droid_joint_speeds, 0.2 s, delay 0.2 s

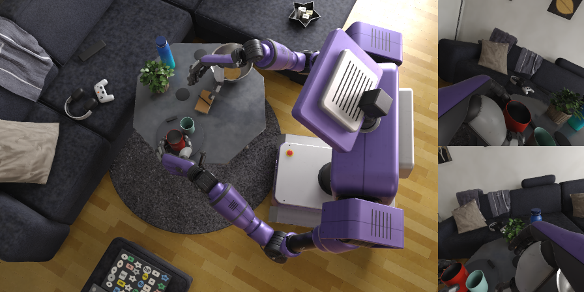R joints 31 24 -8 130 22 -83 72, 796 -274 671, 35 60 -72, 87 -50 0, 105, tips 26 16 218, 37 147 219, 7 147 219, -21 148 213, -48 152 191. L joints 38 12 -29 99 22 -46 70, 904 -14 559, 23 -83 -50, -96 -26 0, 75, tips 26 -29 218, 37 -130 219, 7 -131 220, -22 -125 213, -48 -128 191. Torso joints 159. Camera 496 531 2266, 10 -30 -95, -99 -16 -5

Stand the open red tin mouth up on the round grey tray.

[0.00, 0.00, 0.00, 0.00, 0.00, 0.00, 0.00, 0.37, 0.000, 0.000, 0.000, 0.000, 0.000, 0.000, 0.000, 0.000, 0.000, 0.000, 0.000, 0.000, 0.000, 0.000, 0.000, 0.00, 0.00, 0.00, 0.00, 0.00, 0.00, 0.00, 0.64, 0.000, 0.000, 0.000, 0.000, 0.000, 0.000, 0.000, 0.000, 0.000, 0.000, 0.000, 0.000, 0.000, 0.000, 0.000, 0.000]
